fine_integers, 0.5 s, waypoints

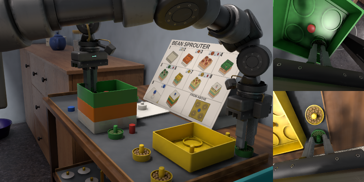R 659 -401 49, 0 0 -100, 100 0 0, 25. L 393 5 129, 0 0 -100, -97 -26 0, 10. Camera 99 -833 341, 47 85 -24, 88 -48 1
65886,-40141,4861,22232,22187,-19,2475,39320,494,12864,24869,-19147,-36,1047

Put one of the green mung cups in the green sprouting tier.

65908,-40148,4576,22219,22186,8,0,39359,470,12746,24866,-19149,7,2547
